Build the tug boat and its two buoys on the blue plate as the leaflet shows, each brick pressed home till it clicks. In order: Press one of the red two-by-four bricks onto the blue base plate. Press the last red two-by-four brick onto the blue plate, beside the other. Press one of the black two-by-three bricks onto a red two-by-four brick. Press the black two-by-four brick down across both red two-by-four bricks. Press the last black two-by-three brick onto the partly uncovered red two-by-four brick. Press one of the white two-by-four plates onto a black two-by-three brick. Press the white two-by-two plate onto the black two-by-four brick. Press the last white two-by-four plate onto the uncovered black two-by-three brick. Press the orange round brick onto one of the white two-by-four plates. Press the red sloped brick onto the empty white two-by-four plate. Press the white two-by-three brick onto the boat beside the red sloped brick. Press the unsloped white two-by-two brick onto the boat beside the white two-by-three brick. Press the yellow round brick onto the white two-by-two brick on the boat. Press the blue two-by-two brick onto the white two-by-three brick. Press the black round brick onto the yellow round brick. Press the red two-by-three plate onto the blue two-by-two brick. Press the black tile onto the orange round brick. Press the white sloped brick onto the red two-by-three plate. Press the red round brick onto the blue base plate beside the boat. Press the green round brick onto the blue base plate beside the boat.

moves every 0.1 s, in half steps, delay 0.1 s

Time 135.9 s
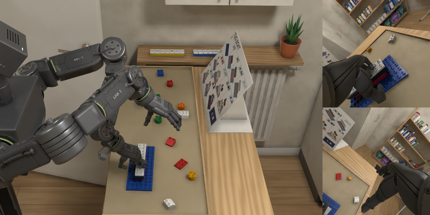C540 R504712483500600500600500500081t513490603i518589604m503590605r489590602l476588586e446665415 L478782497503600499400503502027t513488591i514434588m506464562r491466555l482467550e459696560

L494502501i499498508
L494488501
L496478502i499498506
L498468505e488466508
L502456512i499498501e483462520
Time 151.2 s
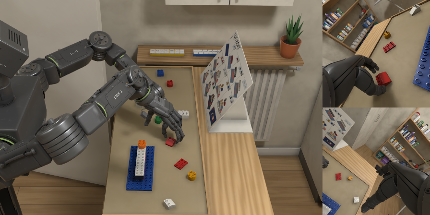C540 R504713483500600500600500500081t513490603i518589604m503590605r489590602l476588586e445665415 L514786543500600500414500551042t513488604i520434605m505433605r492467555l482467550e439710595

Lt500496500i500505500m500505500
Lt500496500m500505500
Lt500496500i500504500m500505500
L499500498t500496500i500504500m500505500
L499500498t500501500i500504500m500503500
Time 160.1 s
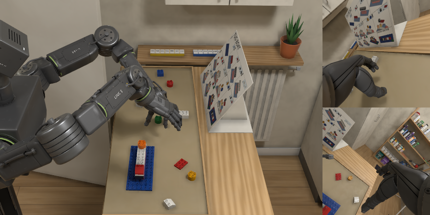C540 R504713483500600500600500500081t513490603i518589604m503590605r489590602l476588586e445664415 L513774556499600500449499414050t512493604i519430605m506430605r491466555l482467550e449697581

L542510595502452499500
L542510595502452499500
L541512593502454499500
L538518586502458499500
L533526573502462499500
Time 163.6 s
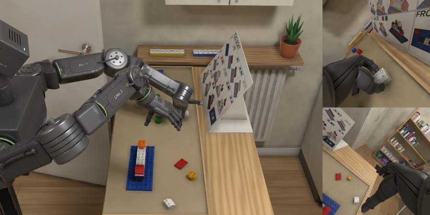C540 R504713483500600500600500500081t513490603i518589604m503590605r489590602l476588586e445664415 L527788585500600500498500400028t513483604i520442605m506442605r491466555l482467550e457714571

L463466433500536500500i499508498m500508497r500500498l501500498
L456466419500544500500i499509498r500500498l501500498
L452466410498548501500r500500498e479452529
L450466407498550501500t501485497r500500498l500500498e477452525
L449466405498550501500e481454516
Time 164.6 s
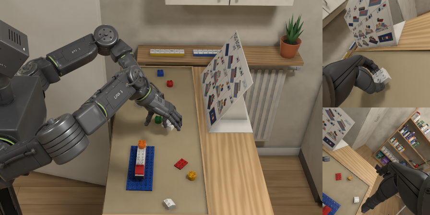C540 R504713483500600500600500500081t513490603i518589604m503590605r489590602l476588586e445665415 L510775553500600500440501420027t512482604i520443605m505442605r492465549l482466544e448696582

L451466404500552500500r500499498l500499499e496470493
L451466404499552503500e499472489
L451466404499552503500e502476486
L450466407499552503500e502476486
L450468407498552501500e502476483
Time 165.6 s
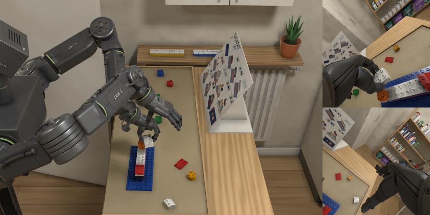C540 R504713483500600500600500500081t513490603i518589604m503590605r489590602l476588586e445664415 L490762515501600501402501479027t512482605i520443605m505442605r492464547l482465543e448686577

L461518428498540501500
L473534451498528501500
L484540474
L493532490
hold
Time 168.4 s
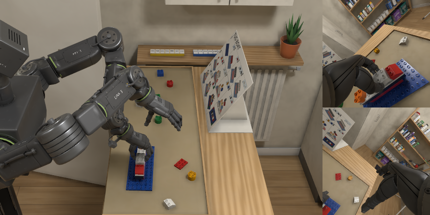C540 R504713483500600500600500500081t513490603i518589604m503590605r489590602l476588586e445664415 L485774503500600500400500499027t511482604i520443605m505442605r492464547l482465543e455691569

L497508499
L498508501
L498506501
hold
hold
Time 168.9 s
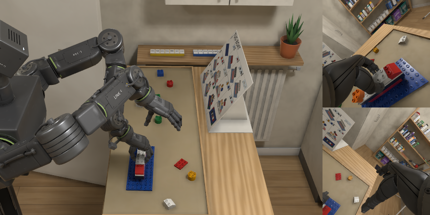C540 R504713483500600500600500500081t513490603i518589604m503590605r489590602l476588586e445664415 L485775503500600500400500499027t511482604i520443605m505442605r492464547l482465543e455693568

hold
L498508501t503476493i499512496m500511496
L498512501t505468488i498516495m499516494
L498518501t505467487i498517494
L498522501t505466486
L498524501
L500522500
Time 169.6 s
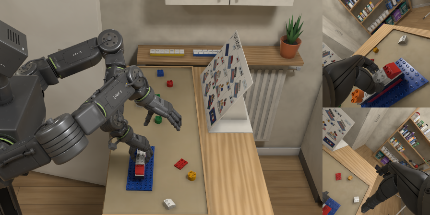C540 R504712483500600500600500500081t513490603i518589604m503590605r489590602l476588586e445664415 L485776503501600500400501499025t511481604i520443605m505443605r492464547l482465543e456694568

L498520501t505467487m500516493
L498520501
hold
hold
hold
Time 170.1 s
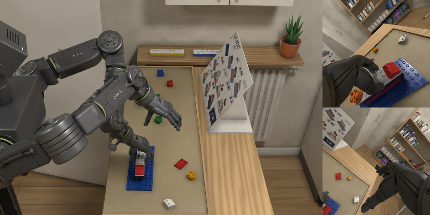C540 R504713483500600500600500500081t513490603i518589604m503590605r489590602l476588586e446665415 L485777503501600500400501499025t511482604i520444605m505444604r492464547l482465543e456694568

L498510501t503474492i498512497m500512497
L498502501t501491498i499504499m500504499
L497500499t500501500i500499500m499500500
L497498499t500501500m500499500
L496496500t500501500i500498500m500498500
L496488500t500501500i500498500m500498500
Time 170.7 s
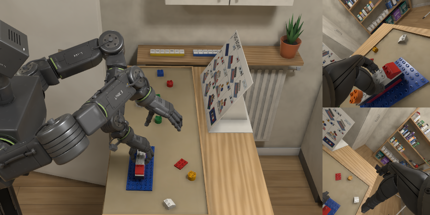C540 R504713483500600500600500500081t513490603i518589604m503590605r489590602l476588586e445665415 L485777503500600500400500499030t511485604i520443605m505442604r492464547l482465543e456694568

L496470505t501505500i500494500m500494500r500501501l500500501e490476507
L497452513500502500500t501509500i500489500m500489500r500500503l501502502e480462515
L496448545500506500500t501507500m500490501r500501504l500501504
L494454580500508500500i500493500r500503504l500501503
L491474613500512500500t500501500r500502504e417514628
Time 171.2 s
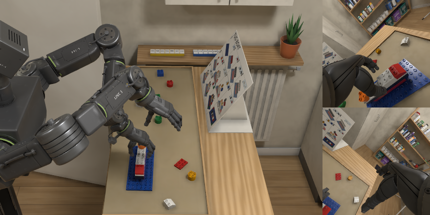C540 R504713483500600500600500500081t513490603i518589604m503590605r489590602l476588586e445665415 L485770507500600500400500501048t512492604i520431605m505431605r492465550l482467546e453689571

L491490631500512500500r500501504l500500501e400556646
L489506641500514500500t500499500l500500501e379582650
L491514644502514499500l500500501e367588631
L489516645502514499500l500500501e356580610
L488518643503512501500l501500501e356572588
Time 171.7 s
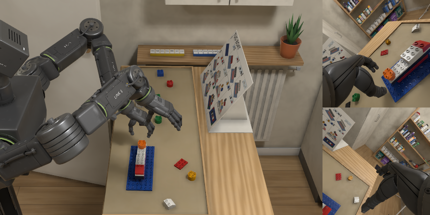C540 R504713483500600500600500500081t513490603i518589604m503590605r489590602l476588586e445665415 L483769533500600499401500510050t512492604i520429605m505430605r492466555l482467548e432699599

L488516643503512501500l501500502
L491516644502514499500
L491516644502514499500
L491516644502514499500
L490516642502514499500
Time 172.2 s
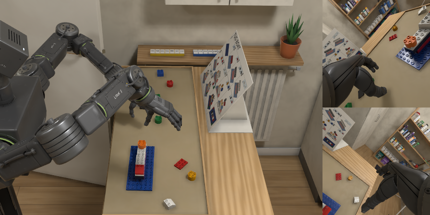C540 R504713483500600500600500500081t513490603i518589604m503590605r489590602l476588586e445665415 L482772563500600500402500520050t512492604i520429605m505430605r492466555l482467550e403711613

L490516642500514500500
L490514642500514500500
L491516640502514499500
L492522628502512499500
L493530609502510499500
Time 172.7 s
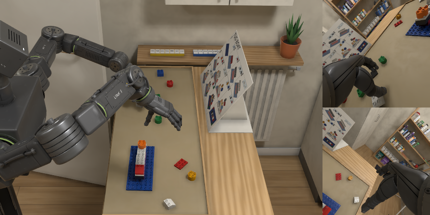C540 R504713483500600500600500500081t513490603i518589604m503590605r489590602l476588586e445665415 L480776592500600499404500529050t512492604i520429605m505430605r492466555l482467550e388716615

L494536575502508499500
L495538543
L498528517
hold
L497504499
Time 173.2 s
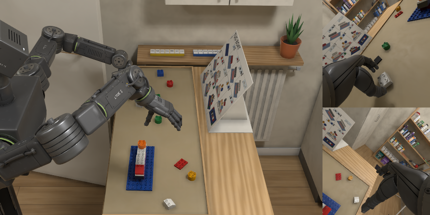C540 R504713483500600500600500500081t513490603i518589604m503590605r489590602l476588586e445665415 L480783605500600499406500533050t512492604i520429605m505430605r492466555l482467550e387716615

hold
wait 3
L497498495
hold
hold
hold
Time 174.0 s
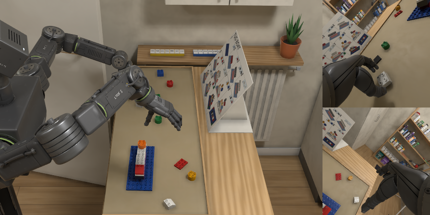C540 R504713483500600500600500500081t513490603i518589604m503590605r489590602l476588586e445665415 L479783604500600500406500533050t512492604i520429605m505430605r492466555l482467550e387716615

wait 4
L499514498t500494500i500506500m500505500
L501528497
L501532497m500505500
L499524498t500496500i500505500m500505500
Lt500496500i500505500m500505500
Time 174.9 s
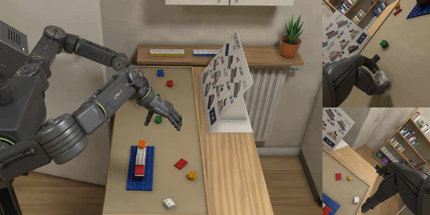C540 R504713483500600500600500500081t513490603i518589604m503590605r489590602l476588586e445665415 L480786604500600500406500533040t512487604i520435605m505434605r492466555l482467550e389716615

Lt500496500m500505500
Lt500496500i500504500m500505500
Lt500496500i500504500m500505500
Lt500501500m500501500
L499496494t500498500i500499500m500501499
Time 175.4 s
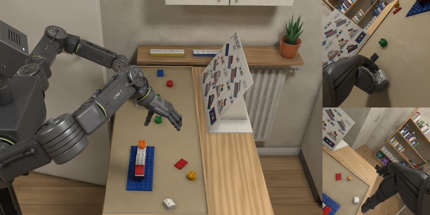C540 R504713483500600500600500500081t513490603i518589604m503590605r489590602l476588586e445665415 L480789604500600500406500533029t512483604i520441605m505441606r492466555l482467550e390716615

L499486480t501491499i500502500m500504499r500500499l500500499
L500472462500496500500t501485497i499504499m500506498r500500497l500500498
L502462429500494500500t501485497i499507499m500507498
L503458402500490500500t501485496i499509498m500509497l501500498
L505456378500488500500r500500498l501500498
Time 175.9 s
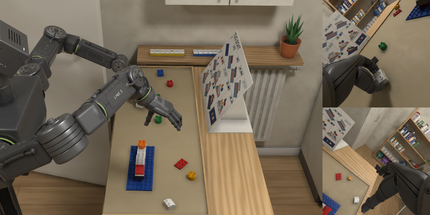C540 R504713483500600500600500500081t513490603i518589604m503590605r489590602l476588586e445665415 L480786599500600500405500532027t513481604i520441605m505441605r492466553l482467548e389716615

L507456366500486500500r500500498
L506454359500486500500r500500498l500500498
L505454358500486500500
L505454358499486498500i499507498r500500498l500500498
L505454358499484498500
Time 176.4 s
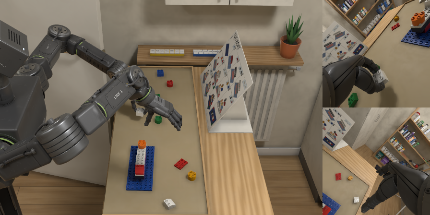C540 R504713483500600500600500500081t513490603i518589604m503590605r489590602l476588586e445665415 L481777573499600501403499523027t513481604i520442605m505442605r492466550l482467545e395714614

L505454358499484498500e609474471
L505454358499486498500r500499499l500499499e621468460
L506454359499486498500
L506456359498486501500e632458434
L505458358498486501500e634458420
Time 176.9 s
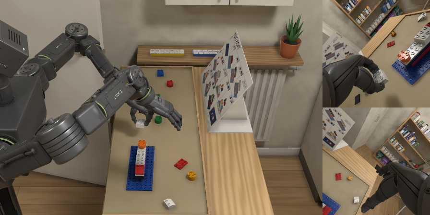C540 R504713483500600500600500500081t513490603i518589604m503590605r489590602l476588586e445665415 L483768545500600501401500513027t513481604i520442605m505442605r492466548l482466543e417709609

L505464358498486501500r499499499l500499499e631458405
L503486370500488500500e619460396
L502510391499490498500e598462398
L501530428e567480425
L499538462e538500456
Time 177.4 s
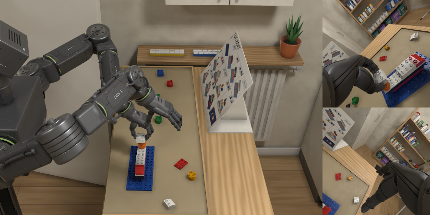C540 R504713483500600500600500500081t513490603i518589604m503590605r489590602l476588586e445665415 L485763518500600500400500504027t513481604i520442605m505442605r491465547l482465543e442700591

L498530488
L497518499500500500500
hold
L499500498
hold
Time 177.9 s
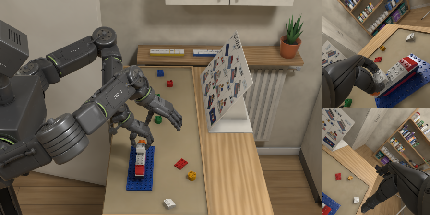C540 R504713483500600500600500500081t513490603i518589604m503590605r489590602l476588586e445664415 L485769514500600500400500502027t513481604i520442605m505442605r491465547l482465543e447700585

hold
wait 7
L498500501
hold
hold
hold
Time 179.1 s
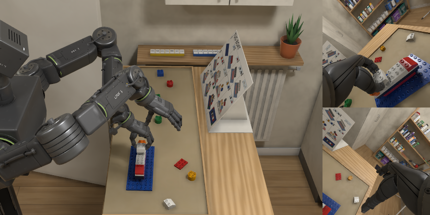C540 R504713483500600500600500500081t513490603i518589604m503590605r489590602l476588586e445664415 L485769514500600500400500503027t513481604i520442605m505442605r491465547l482465543e447701585

L496512502
L496524502
L496530497
L496526493
L498518492
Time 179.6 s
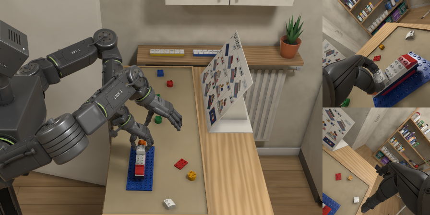C540 R504713483500600500600500500081t513490603i518589604m503590605r489590602l476588586e445664415 L485772514500600500400500502027t513481604i520442605m505442605r491465547l482465543e447702585

L497514495
L498510496
L497508499
L497508499
L497506499
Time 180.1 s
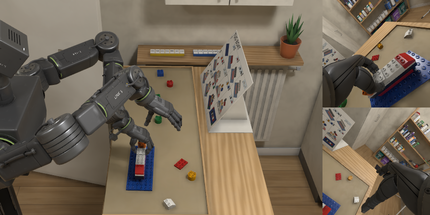C540 R504713483500600500600500500081t513490603i518589604m503590605r489590602l476588586e445664415 L485775513500600500400500503027t513481604i520442605m505442605r491465547l482465543e448704584

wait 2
L497508499t501481495i500508498m499510497r500499500
L497512499t502471490i499514496m499515494l500500501
L497516499t503467487i499516495m499517493
L498518501
L498520501
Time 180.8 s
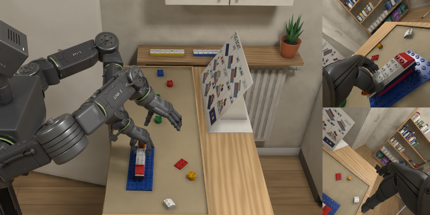C540 R504712483500600500600500500081t513490603i518589604m503590605r489590602l476588586e445664415 L485776513500600500400500502026t512481604i520443605m505443605r491464547l482465543e449705584

L498518501l500500499
hold
hold
hold
L498510501t502482495i498508498m500508497
L497502499t500499500i500499500m500500501
